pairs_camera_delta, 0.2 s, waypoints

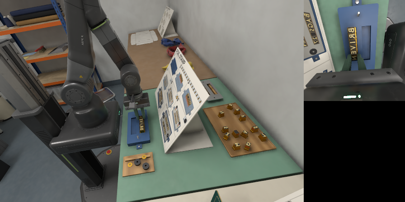R -54 75 725, 14 77 62, -98 17 1, 17. Base. Camera 541, -14 -77 -62

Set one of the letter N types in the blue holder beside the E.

position x=+1 y=+3 z=+1 grip=-17 | base forward=+0 left=+0 turn_left=+0.0
